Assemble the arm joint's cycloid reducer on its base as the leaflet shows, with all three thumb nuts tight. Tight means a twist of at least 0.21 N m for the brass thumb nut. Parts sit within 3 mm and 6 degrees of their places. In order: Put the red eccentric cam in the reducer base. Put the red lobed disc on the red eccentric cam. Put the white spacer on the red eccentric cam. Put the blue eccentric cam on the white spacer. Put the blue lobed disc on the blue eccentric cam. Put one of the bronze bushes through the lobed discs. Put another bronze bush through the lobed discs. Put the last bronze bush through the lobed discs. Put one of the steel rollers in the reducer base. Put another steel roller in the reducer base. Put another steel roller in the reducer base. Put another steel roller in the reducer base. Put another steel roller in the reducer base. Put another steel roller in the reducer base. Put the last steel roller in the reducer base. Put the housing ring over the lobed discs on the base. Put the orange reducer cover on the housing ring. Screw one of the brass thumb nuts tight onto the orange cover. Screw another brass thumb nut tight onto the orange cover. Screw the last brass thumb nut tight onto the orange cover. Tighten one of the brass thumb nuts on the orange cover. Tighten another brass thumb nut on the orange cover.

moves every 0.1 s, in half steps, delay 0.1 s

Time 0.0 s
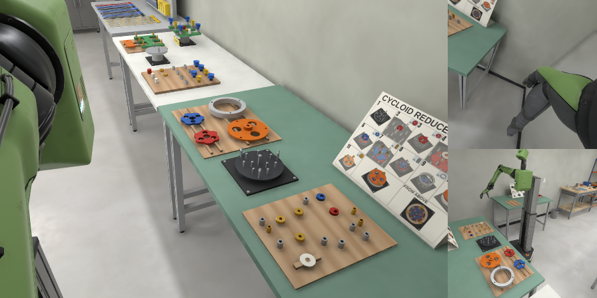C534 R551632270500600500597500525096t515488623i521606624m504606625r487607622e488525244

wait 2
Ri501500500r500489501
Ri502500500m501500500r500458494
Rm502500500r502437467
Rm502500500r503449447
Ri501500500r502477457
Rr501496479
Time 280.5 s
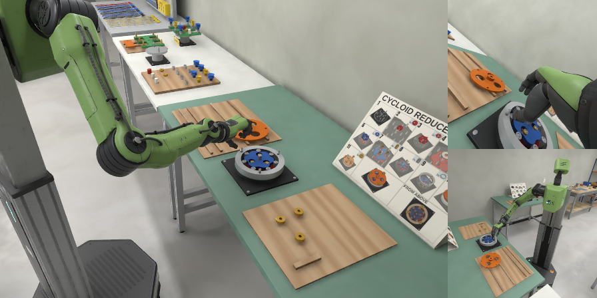C534 R518650502532586540554448566047t515515624i523578625m506578625r490540566e456600408

B500500574
B500500575
B500500575
B500500571
B500500566
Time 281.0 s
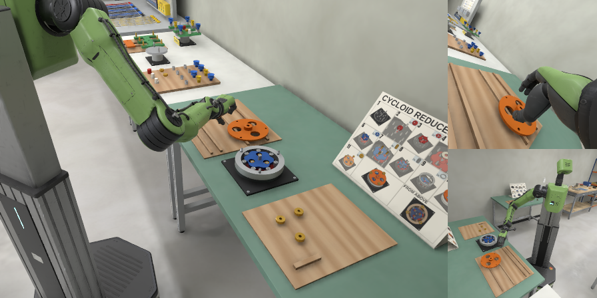C534 R504650542519586548533448579047t515515624i523578625m506578625r490540566e470600434

B500500559
B500500550
R500500500 B500500539
B500500527
R502500499 B500500515
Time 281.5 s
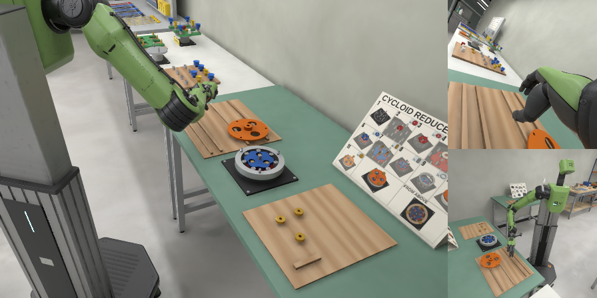C534 R487650567510586550518449584047t515515624i523578625m506578625r490540566e475600452

hold
hold
hold
R500500500
hold
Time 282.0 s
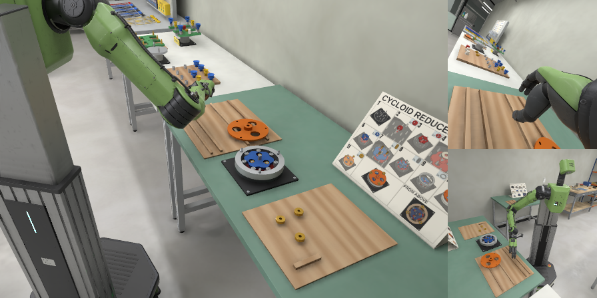C534 R486650568509586551516448584047t515515624i523578625m506578625r490540566e475600453

hold
R513494496495508504500
R530490489488518508500
R547494483483536512500
R560502477479554513500
R562506477481562514500
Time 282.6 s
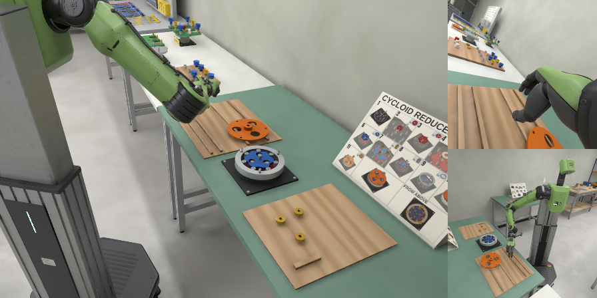C534 R494649565512591539537459584047t515515624i523578625m506578625r490540566e480596455

R560508477485566513500
R558510478487570512500
R557510480490570514500
R557512482490568514500
R559512480488568514500
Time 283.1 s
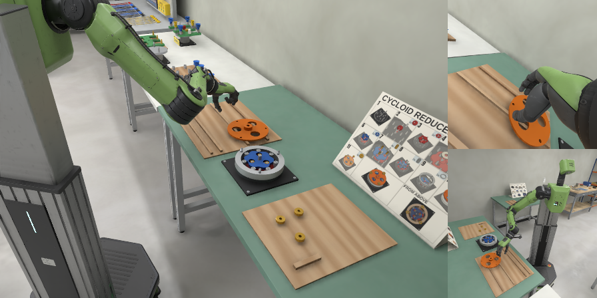C534 R511652558517597518585477547047t515515624i523578625m506578625r490540566e475604465

R559512480488570514500
R557514480488568516500
R556516479490564516500
R552518478491558513500
R542518481495544510500
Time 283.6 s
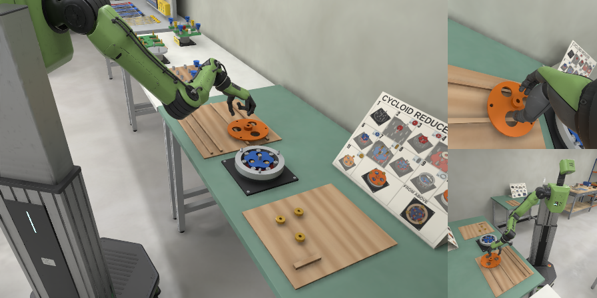C534 R526657552508600500599492489047t515515624i523578625m506578625r490540566e473608486

R529518485498528507500
R514510490499512502500
R503502495500504500500
hold
hold
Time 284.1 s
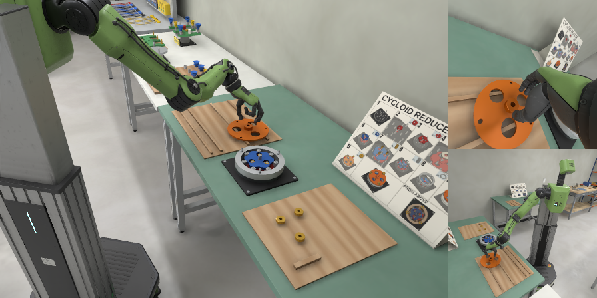C534 R531661549503600497596497471047t515515624i523578625m506578625r490540566e473607490

hold
R501510504502498501500
R502522506
R500528506503500503500
R499530504503500503500
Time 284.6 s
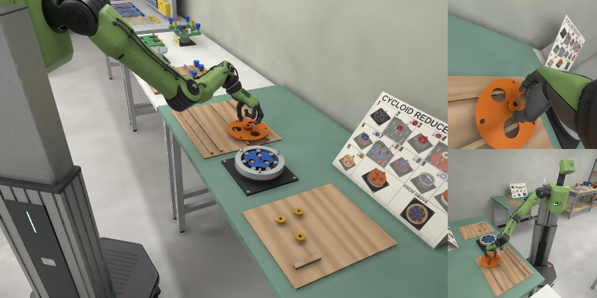C534 R531664550501600499596498471047t515515624i523578625m506578625r490540566e472608491

R499528502
R500524500502500501500t500505500i500496500m500496500
R500514500t500513500i500488500m500488500
Ri500488500
Rt500501500i500499500m500499500
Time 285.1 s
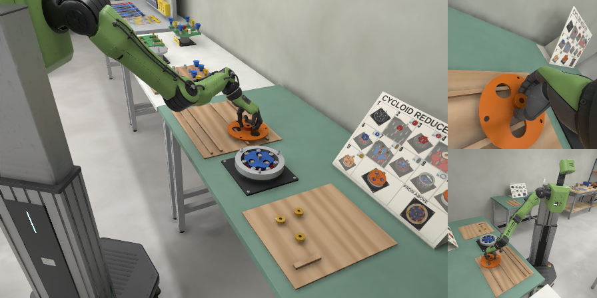C534 R531670550500600500596500471030t515524624i524569626m506569625r490540566e471609492

Rt501507498i500498499m500499499r500500499
Rt501515496i499494498m500495498r500500497
Rt502520495i499490498m500492497
Ri499491498m500492497r500500497
Rt502520495i499489498m500490497r500500497
Ri499489497
R501496502r500500497
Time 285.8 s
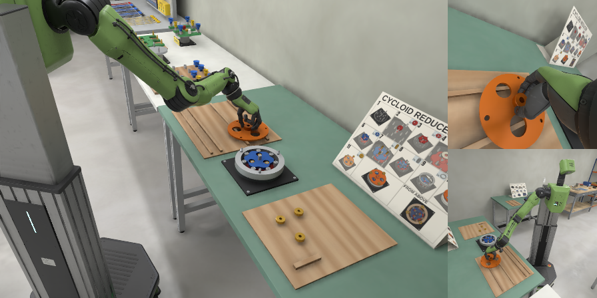C534 R531670550500600500596500471028t515526624i524569625m506569625r490541561e471609492

R499484502t502520494
R497468503498500499500r500501497
R492460507496498499500
R482456516496492499500
R460456540497476503500r500501498
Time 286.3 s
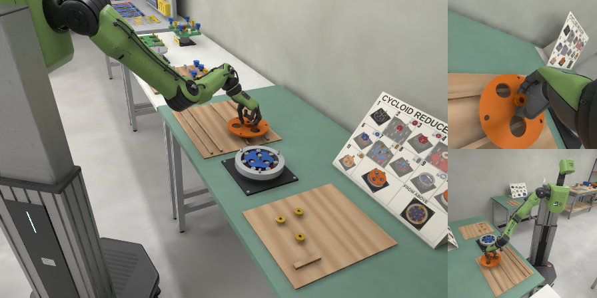C534 R530663551500600498596499473028t515526624i525569625m506569625r490541558e472608492

R437462559497460505500
R423468570498448507500
R418472573497444505500
R417472576501444504500
R415476578503444503500
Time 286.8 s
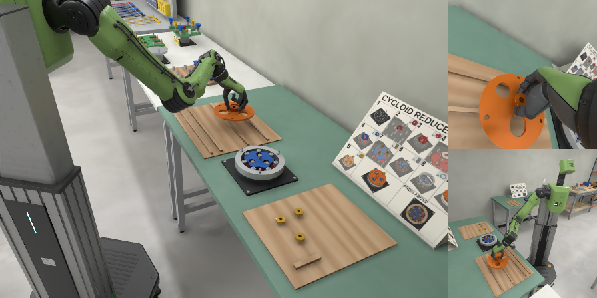C534 R511654568498600495599503515028t515526624i525569625m506569625r490542556e466613495

R413480579504444501500
R415482576506446498500
R419484571506452498500
R427490562506458498500
R446498548504468499500
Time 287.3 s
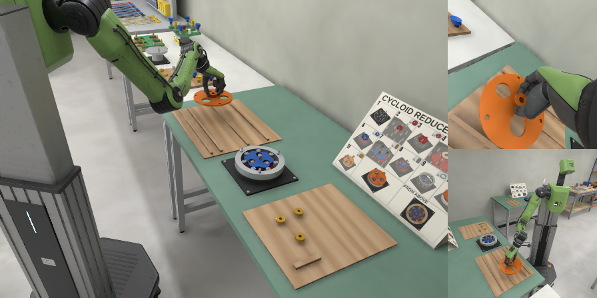C534 R490650588500600499579501561028t515526624i525569625m506569625r490542556e454618503

R464504532504480499500
R481504514502490499500
R492502502
hold
hold
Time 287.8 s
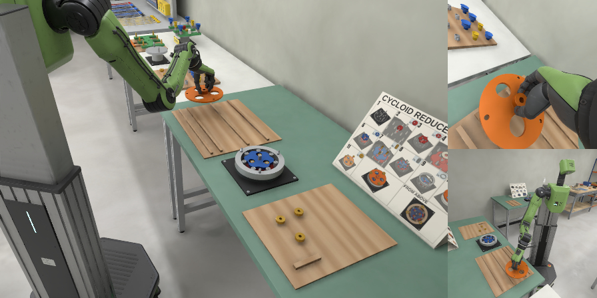C534 R483651594501600500570499571028t515526624i525569625m506569625r490542556e451619505

hold
hold
R498496499
hold
hold
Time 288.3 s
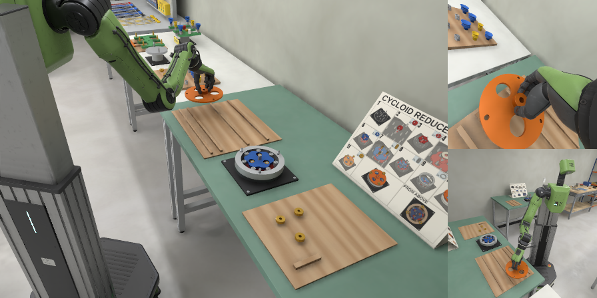C534 R483651594501600500571499571028t515526624i525569625m506569625r490542556e451619505

R498498499
hold
hold
B500500498
B500500489
B500500477
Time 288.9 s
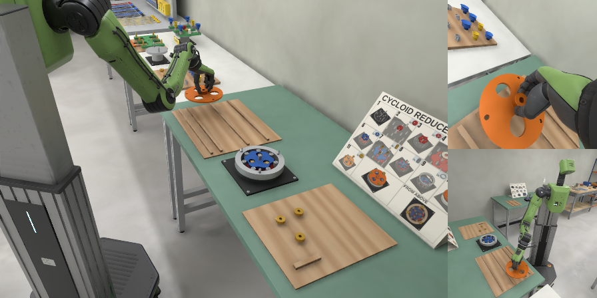C534 R484651594501600500571499571028t515526624i525569625m506569625r490542556e451619504

R501496498 B500500465
B500500455
B500500445
R499498498t503520494i497489497r500501500 B500500438
B500500432
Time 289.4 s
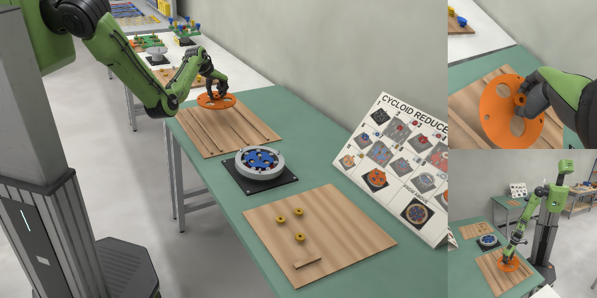C534 R502651573501600500581499558028t515526624i525569625m506569625r490542556e456619489

R499496498 B500500427
B500500424
B500500424
B500500425
B500500429
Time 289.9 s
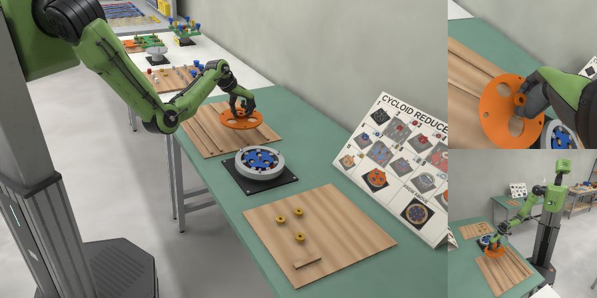C534 R526651532501600499595499533028t517526624i523569625m506568625r490543556e458619463

B500500434
B500500441
Rt500520494 B500500449
B500500458
R499496502 B500500469
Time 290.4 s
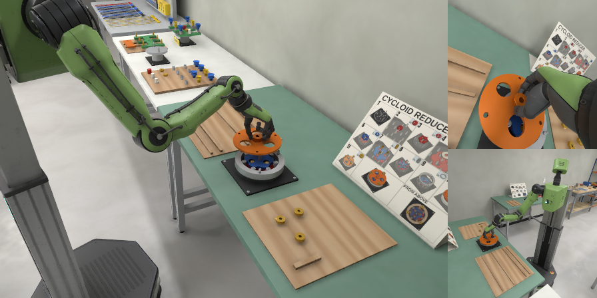C534 R536651495501600499599499510028t516526624i523569625m506568625r490543556e454619445

B500500481
R499496502 B500500493
R499496502
hold
hold
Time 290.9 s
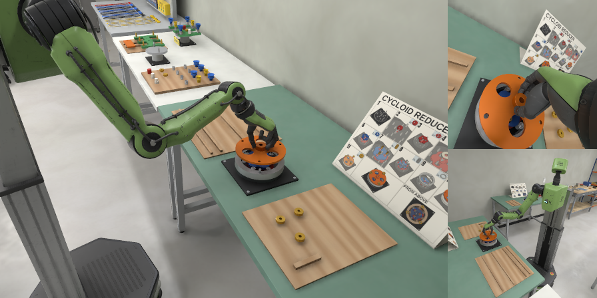C534 R536651487501600499600499505028t516526624i523569625m506568625r490543556e453619442

hold
R499508502
R499518504499498502500
R499514502t500520494i499490498
hold
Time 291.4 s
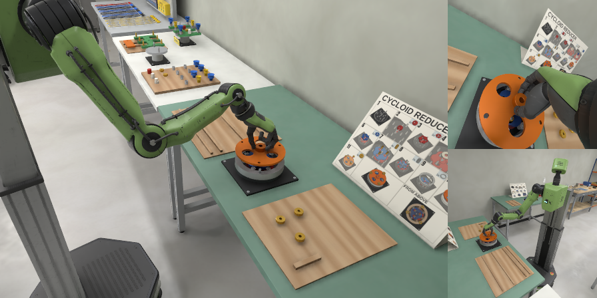C534 R536653488500600499600500506028t516526624i523569625m506568625r490543556e453619443

hold
hold
hold
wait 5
R500496500
hold
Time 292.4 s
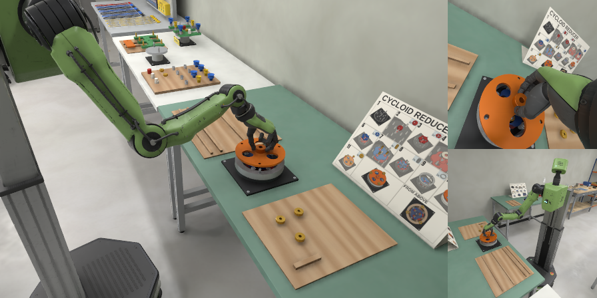C534 R537653487500600499600500506028t515526624i524569626m506568625r490543556e453619443

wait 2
R498502499499498498500
R499508496501496496500
R499506498501496496500
hold
R498502501
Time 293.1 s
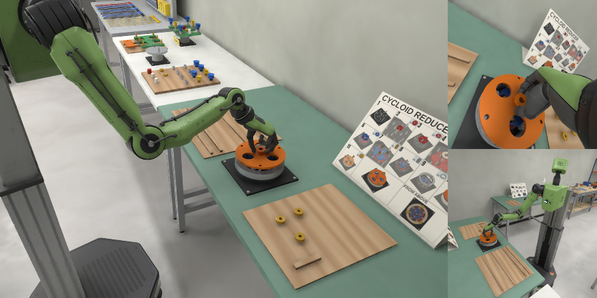C534 R537655487502600499600498509028t515526624i524569626m506568625r490543556e452619442

R498506501
R498508501
R500508500
hold
R498500501500500500500
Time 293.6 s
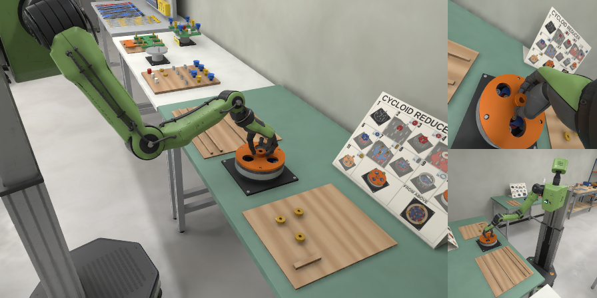C534 R537657487502600499600498509028t515526624i524569626m506568625r490543556e451620442

hold
hold
hold
R500506500
R500516500501500502500t500515496i499492498m500493497
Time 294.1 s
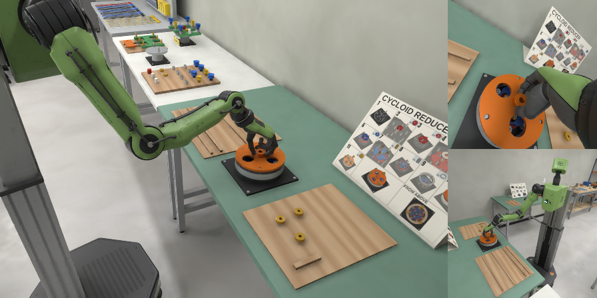C534 R537658487502600499600498509028t515526624i524569626m506568625r490543556e451620442

R498512501t500505499i500497499m500497499
Rt500499500i500501500m500501500
Rt500498500i500502500m500502500
Rt500497500i500503500m500503500
Rt500496500i500504500m500504500
Rt500495500i500505500m500505500r500498504
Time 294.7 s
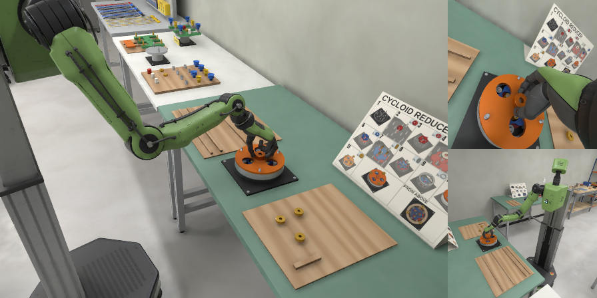C534 R537660487501600499600499509034t515523624i524572626m506572625r490543556e451620442

Rr500499505
Rr500499505
Rr500499505
Rr500499505
R500488500499500498500i500499500r500499504
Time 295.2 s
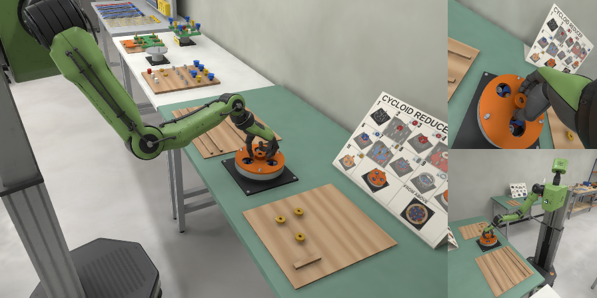C534 R536660487501600499600499509043t515518624i524576626m506576625r490541563e451620442

R500476500
R500470500
R498474501
R500484500499500498500
hold
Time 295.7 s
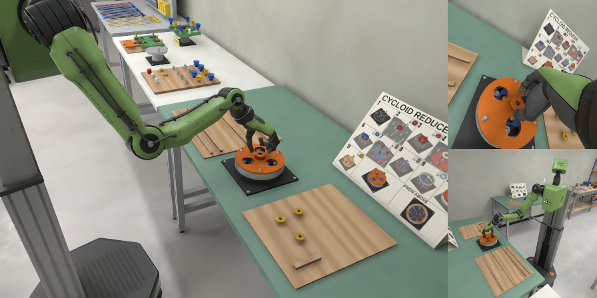C534 R536654487503600499600498509042t515518624i524575626m506576625r490540566e452619442

R500500500500500500500
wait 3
Rt500499500i499502500m500499500
Rt500492501i498509501m499489495
Rt500482501i495520501m499475479
Rt500475500i495522500m500470459
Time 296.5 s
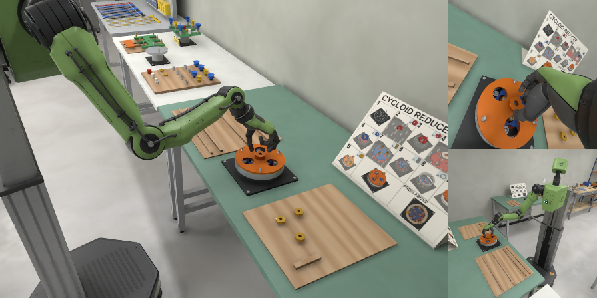C534 R536654487503600499600497509046t515514625i523581626m506569622r490540566e452619442

Rt500477498i494520497m500480461
Ri495511497m501494475
Rm501498491
Ri499502499m501499494
Rm500500495
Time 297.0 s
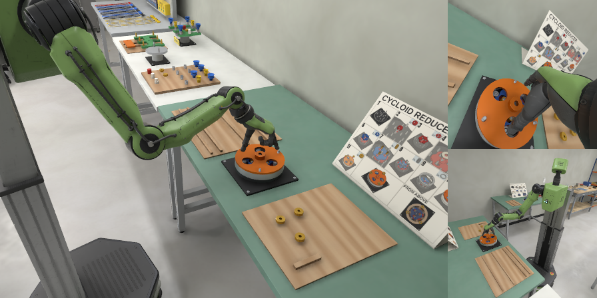C534 R536654487503600499600497509071t515488623i515605624m506543578r490540566e452619442

R500494500t500512501i500492501
R500488500t500516501i500488501m500500499
R500484500t500515501i500489500
R500482500500502500500t500512500
R500486500t500514500i500492499
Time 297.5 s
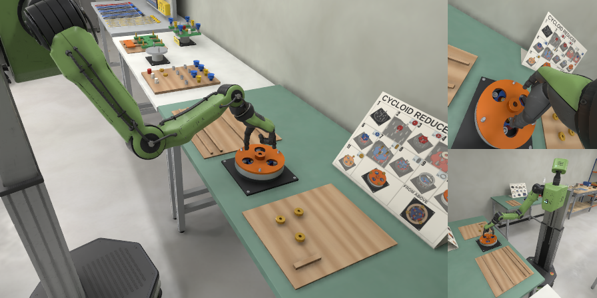C534 R536651487503600499600497508048t515504624i515591626m506543574r490540566e453619442

R500494500500500500500t500513500i500488500
Rt500510500i500487500
Rt500502500i500490500
Rt500501500i500495500
Rt500501500i500497500
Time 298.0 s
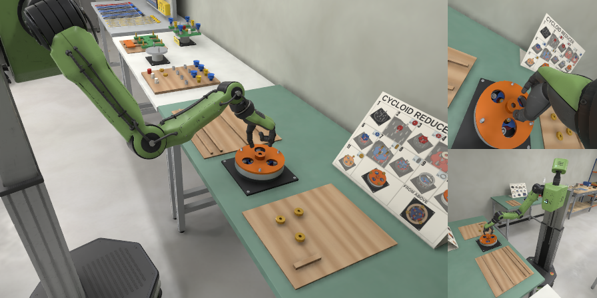C534 R537650487503600499600497508027t515518624i515576625m506543574r490540566e453619442

Rt500501500i500497500
Rt500502500i500499500 B502500495
Rt500507499i500493499m500500499 B508500481
Rt500501500i499501500m500501500 B516499463
Ri500502500 B521499450
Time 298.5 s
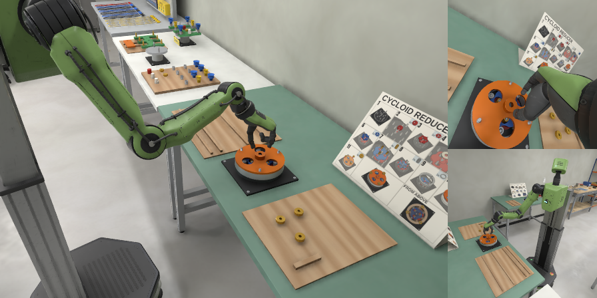C534 R538650482503600498600497504020t515522624i515570625m506543574r490540566e454619439

R504504499m500500501 B522499448
Ri500501500 B519499456
B513500470
R496496501
R497496503
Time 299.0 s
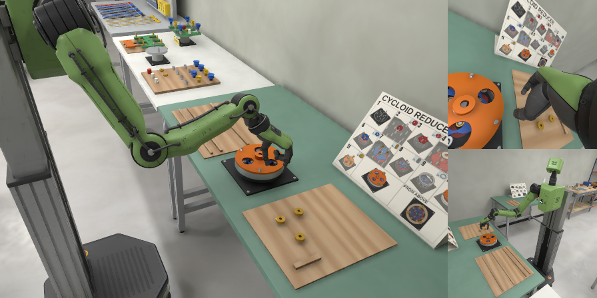C534 R547650460503600498599497488024t515520624i515574625m506543575r490540566e456619432

hold
hold
hold
hold
hold
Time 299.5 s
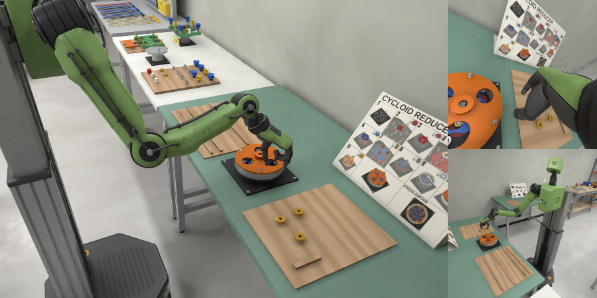C534 R547650461503600498599497489024t515520624i515574625m506543575r490540566e456619433

R506498486500504500500
R515498468498510501500
R527510446499518502500
R536528428497522503500
R540538419499524502500
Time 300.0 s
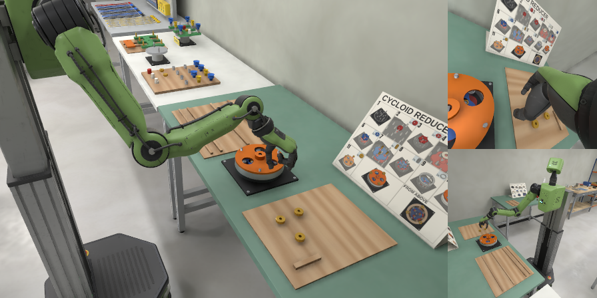C534 R551652452501600496598498479024t515520624i515574625m506543575r490540566e460616429

R539540417499526502500
R533542423501522502500
R528540435502518499500
R519534452501512498500
R512524471501506498500
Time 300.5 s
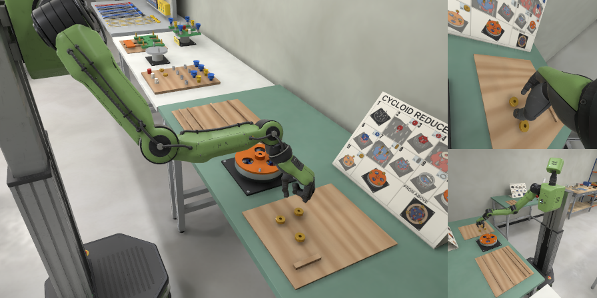C534 R560663433499600497591500460024t515520624i515574625m506543575r490540566e466611426

R504512486
R501502496
hold
hold
hold
R502508508500498500500
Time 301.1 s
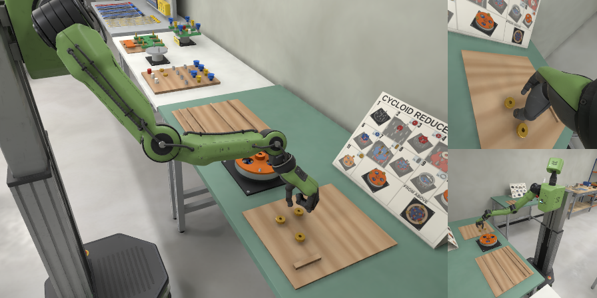C534 R561666430500600497591499458024t515520624i515574625m506543575r490540566e466610426

R505516515502496499500
R503522516502494499500
R502526512502496499500
R502526506502498499500
R501522502502498499500t500505500i500496500
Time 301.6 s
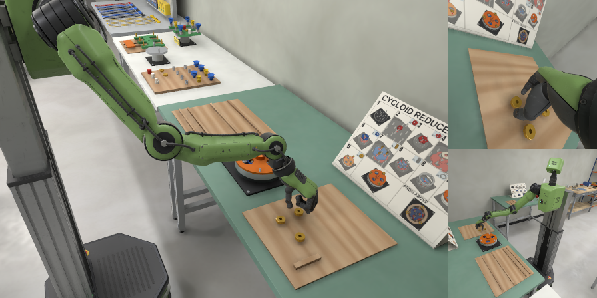C534 R562671433500600499592500462024t515520624i515574625m506543575r490540566e467610429

R499514502t500506500
Ri500496500
R500500500t500505500i500496500
Rt500504500i500496500
Rt500504500i500496500
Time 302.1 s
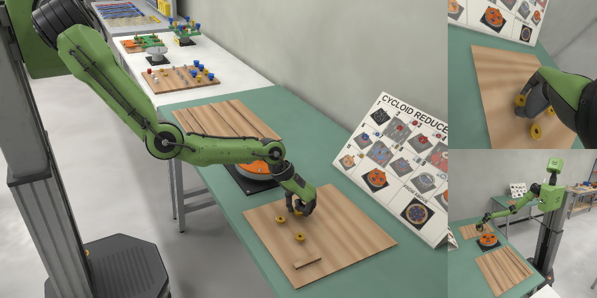C534 R562674433500600500593500462014t515527624i515569625m506543575r490540566e467610430

Rt500505500i500495500
Rt500504499i500496499m500500499
Rt501510497i501490497m500500497r500500498
Rt502516495i503484495r500500497
Rt502517494m500500497
Rt501517495i502484495m500500497r500500497
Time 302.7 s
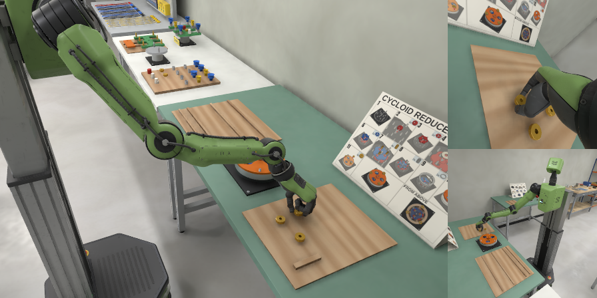C534 R562674433500600500593500462010t515529624i516566625m507543572r490541564e467610430

R500496500m500500497r500500497
R501484502m500500497
R501470502498502501500m500500497r500500497
R498460507
R497454518498498501500m500500497r500501497
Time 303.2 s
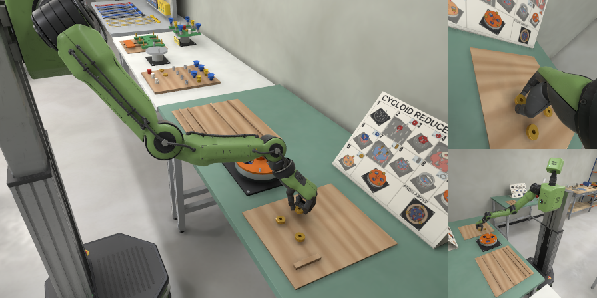C534 R562669433500600499592500461010t515530624i515566625m507544567r490541559e467610429

R494454548497488503500
R489454579497478505500m500500497r500501498
R486460598499472504500
R487468607501470502500
R486474611502468501500m500501499r500501499
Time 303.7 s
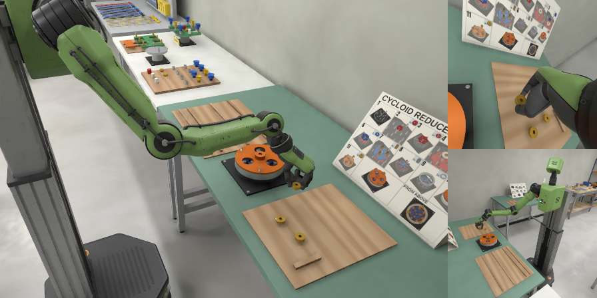C534 R559657452498600497598502478010t515530624i515566625m507544564r490542556e466613436

R484480612502466501500
R485486614502466499500
R485490614504466499500
R487498607504468499500
R486508592503472497500
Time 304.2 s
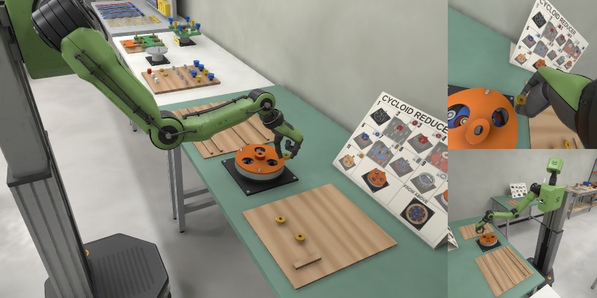C534 R556653482499600499600501510010t515530624i515566625m507545563r490543556e465614452

R489518566503480497500
R493522540502490499500
R497514518
R499504504500498500500
hold
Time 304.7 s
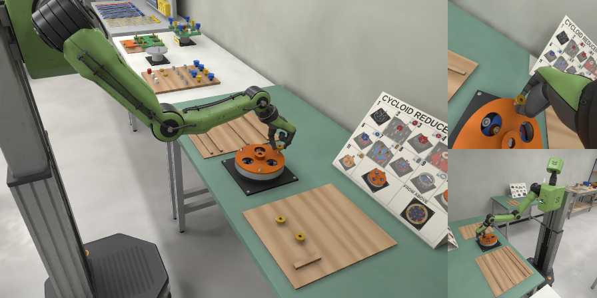C534 R554657494500600500597500523010t515530624i515566625m507545563r490543556e464614458

hold
hold
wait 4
R498504501502502499500
R496508501502502501500
R496510501
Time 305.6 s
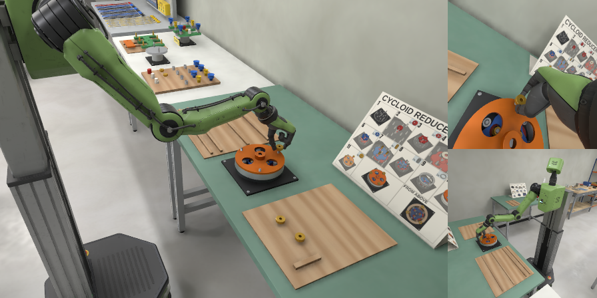C534 R554658494500600501598500522010t515530624i515566625m507545563r490543556e463615458

R498510501
hold
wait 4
R498502501t501508498i502491498
Rt501500500i500499500
Rt500498500i500501500
